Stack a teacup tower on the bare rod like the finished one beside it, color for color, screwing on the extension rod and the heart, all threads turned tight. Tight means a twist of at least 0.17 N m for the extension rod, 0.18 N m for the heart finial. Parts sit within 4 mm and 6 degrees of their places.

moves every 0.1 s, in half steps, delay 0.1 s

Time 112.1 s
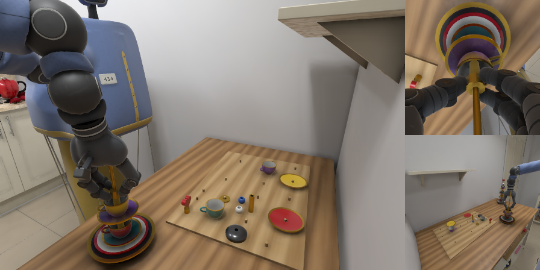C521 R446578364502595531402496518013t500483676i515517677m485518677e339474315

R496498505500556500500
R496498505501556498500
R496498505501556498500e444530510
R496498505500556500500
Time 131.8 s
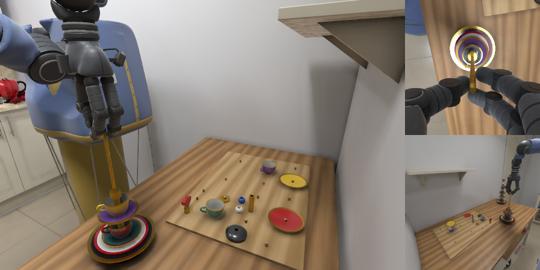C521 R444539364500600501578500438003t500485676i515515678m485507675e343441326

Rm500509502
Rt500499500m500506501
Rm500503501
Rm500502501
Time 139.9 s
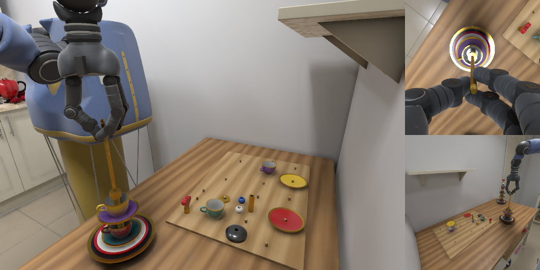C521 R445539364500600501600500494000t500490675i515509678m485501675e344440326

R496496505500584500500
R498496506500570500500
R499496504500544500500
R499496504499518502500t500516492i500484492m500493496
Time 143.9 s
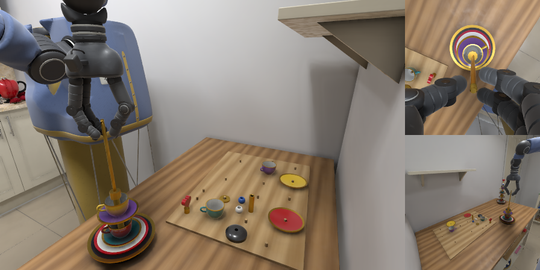C521 R445539367500600500401500490014t500481677i515518678m485517678e346434329

R492498501500406500500
R493498499500406500500e487508497
R496498499500406500500
R497496500500406500500e490506497
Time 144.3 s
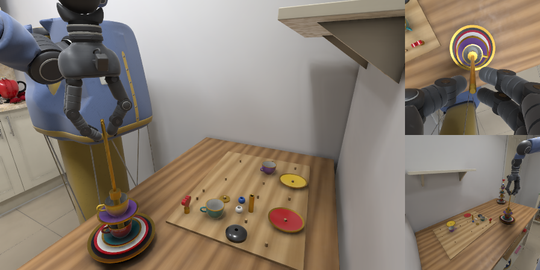C521 R444539367500600500431500427014t500481677i515518678m485517678e344435329

R496498499498406499500
R497496498498406499500e487504500
R498498496500406500500
R500496497500410500500e491506498
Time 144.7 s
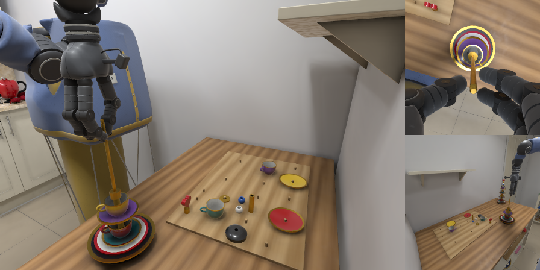C521 R443539366500600500495500400014t500481677i515518678m485517678e343435329

R500498497500424500500
R500496500498444499500t500506500i500494500m500496501
R500496503500470500500
R500496503500490500500t500506500i500494500m500495500
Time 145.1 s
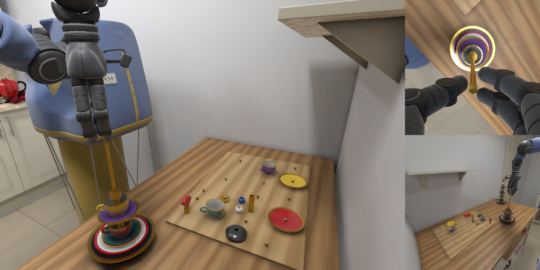C521 R443539365500600500537500407007t500485677i515514679m485515679e342435329

R500498503t500506500i500494500m500494500
Rt500505500i500494500m500494500
Rt500502499i500498499m500497499
Rt500509495i500492496m500494497
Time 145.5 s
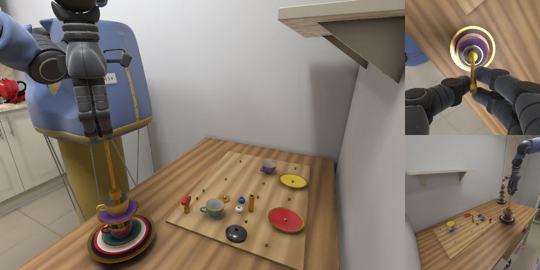C521 R444539365500600500537500407000t500488678i515511679m485509678e342435329

Rt500517491i500486493m500490494
Rt500515492i500487494m500492496
R500496503500508500500t500517492i500486494m500493497e494500501
R499496504500530500500t500518491i500484493m500493497e494500501
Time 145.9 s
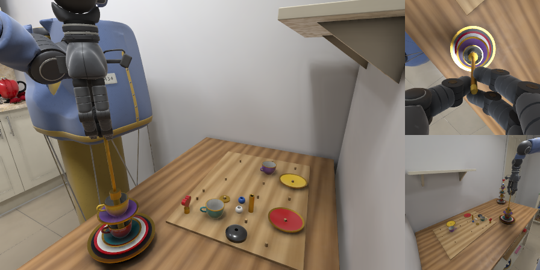C521 R443539365500600501535500406000t500490676i515510678m485503675e342435329

R498496506500554500500t500519490i500483492m500493496
R499496507500576500500
R499496507499590502500i500482492m500493497e500504497
R501496508499594502500m500493497
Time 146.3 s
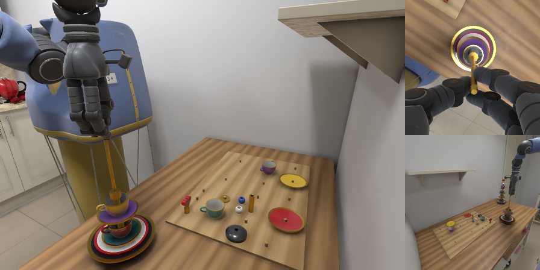C521 R443540366500600500484500401000t500491676i515510678m485502674e343435329

R503496510500596500500e501502498
R501496508500596500500e500504497
R502496507500594500500
R502496507500594500500e501508496
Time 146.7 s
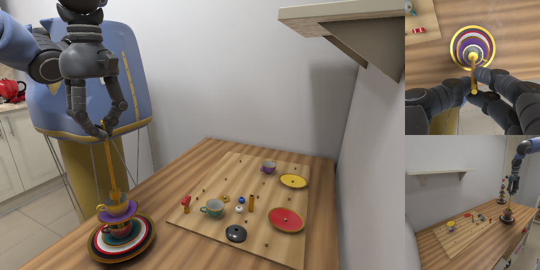C521 R444540367500600500424500436000t500491676i515510678m485502674e344435329

R503496505500594500500
R503496505500594500500e501504498
R503496505500596500500
R505496504500596500500e501508496
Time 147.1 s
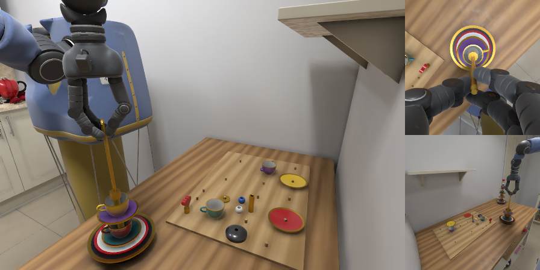C521 R446540367500600500400500501000t500491676i515510678m485502674e346435329

R505496504500594500500
R503496502500596500500e499508494
R504496501500598500500
R504496501500598500500e497510495
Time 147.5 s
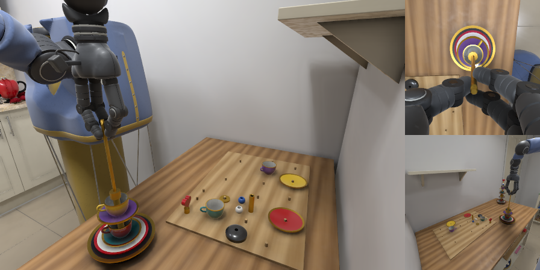C521 R447540367500600500426500567000t500491676i515510678m485502674e347435328

R503496500500598500500
R502496501500598500500e494510495
R500496500500598500500
R500496500500598500500e491512493
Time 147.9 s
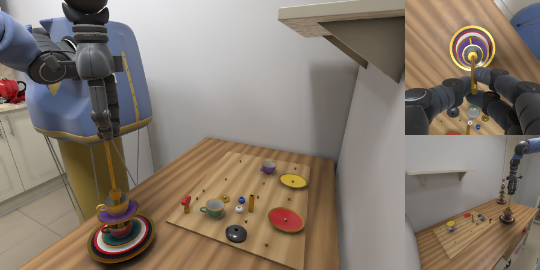C521 R447540365500600500490500599000t500491676i515509678m485502674e347436328

R498496499500598500500
R498496499500598500500e489512494
R498496499500598500500
R497496500500600500500e487512495
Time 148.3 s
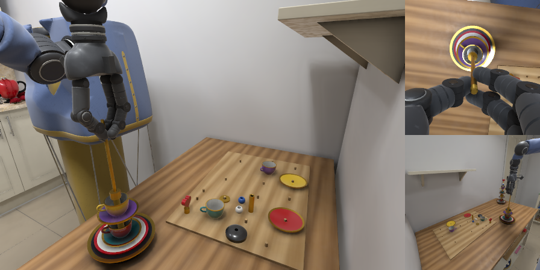C521 R447540364500600501559500581000t500491676i515509678m485502674e346438327

R496496502500600500500
R496496502500598500500e487512495
R496496502500596500500
R495496503500594500500e488512496
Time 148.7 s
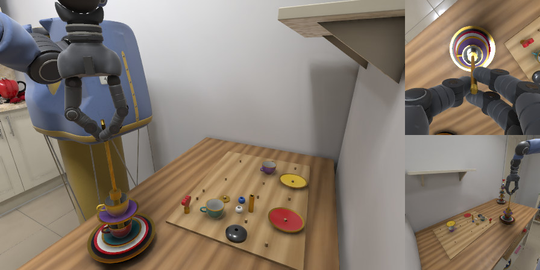C521 R446540363500600501598500520000t500491676i515509678m485502674e345439326

R495496503500594500500
R495496506500594500500e490510497
R496496505500584500500e491508498
R498496506500570500500
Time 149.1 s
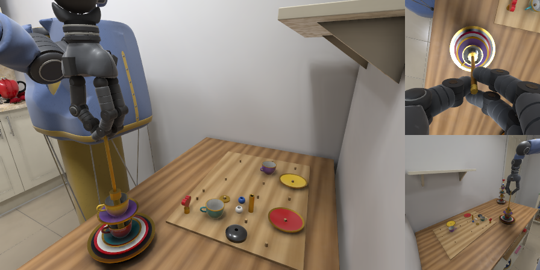C521 R444540364500600500589500455000t500491676i515509678m485502674e343440326

R499496504500544500500
R500496503500518500500t500516492i500484492m500494497
Rt500508497i500492497m500497499
Rt500499500i500501500m500501500
